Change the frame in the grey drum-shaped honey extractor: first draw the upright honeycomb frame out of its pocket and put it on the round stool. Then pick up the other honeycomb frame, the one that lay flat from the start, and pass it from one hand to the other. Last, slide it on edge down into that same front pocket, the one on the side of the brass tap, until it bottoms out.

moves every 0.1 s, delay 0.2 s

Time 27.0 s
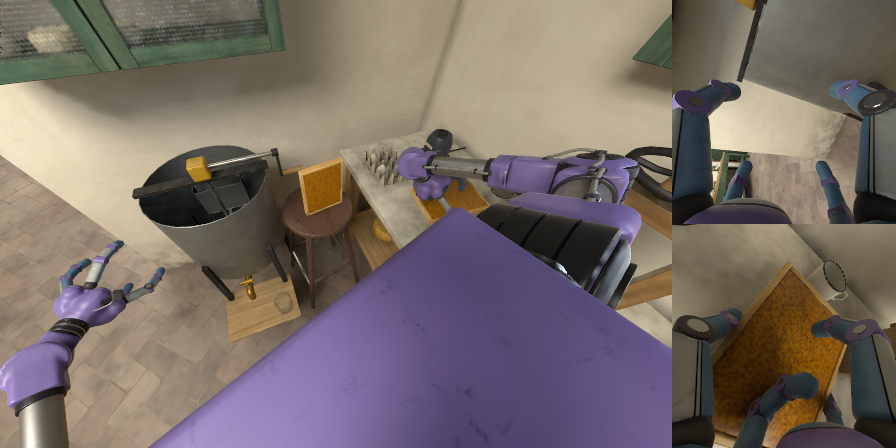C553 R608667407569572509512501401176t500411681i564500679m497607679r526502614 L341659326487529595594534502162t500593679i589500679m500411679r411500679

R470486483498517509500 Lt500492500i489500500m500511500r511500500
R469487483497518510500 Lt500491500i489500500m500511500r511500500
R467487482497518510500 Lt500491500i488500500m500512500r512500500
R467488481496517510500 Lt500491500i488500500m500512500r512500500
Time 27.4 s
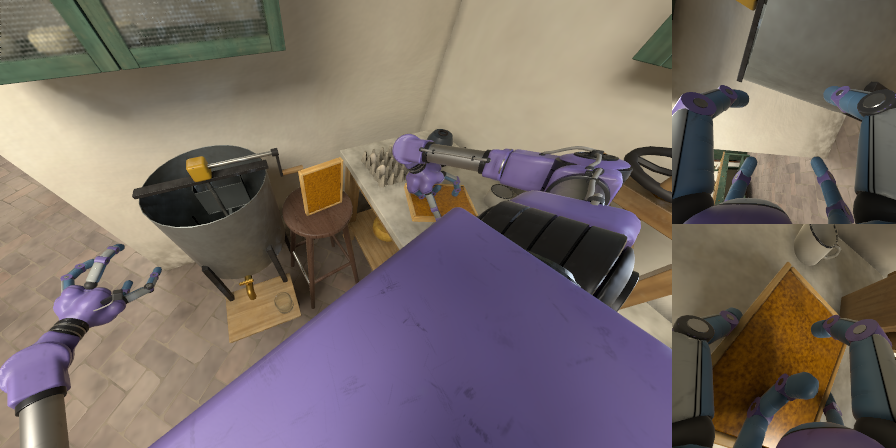C553 R593661399557581490484499401176t500411681i564500679m497607679r526502614 L341659326487529595594534502137t500583679i574500679m500426679r426500679

R466488480496517510500 Lt500491500i488500500m500512500r512500500
R465488480496518510500t500514499m502482505r500497499 Lt500491500i495500500m500505500r505500500
R465489481495518509500t500516499r500496498 Lt500489500i495500500m500505500r505500500
R464489481494517509500t500519500r500496498 Lt500488500
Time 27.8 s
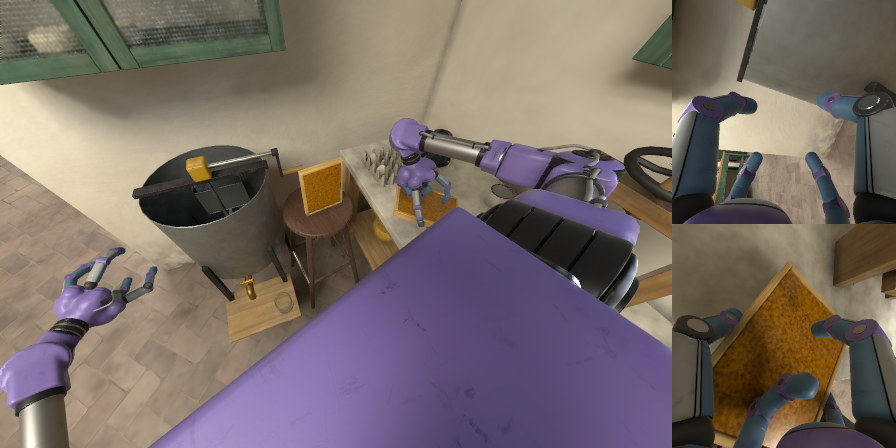C553 R578657391540588474461491408176t500411681i564500679m497607679r526501614 L341659326487529595594534502113t500571679i561500679m500439679r439500679

R464489481494517509500t500527500r500497498 Lt500497499i493500499m500507499r507500499
R464488481494518509500t500529500r500499500 Lt500489497i480500495m500520495r520500495
R463488481493518509500t500527500r500502502 Lt500495499i495500499m500505499r505500499
R463487482493518508500 Lt500498501i506500501m500494501r494500501
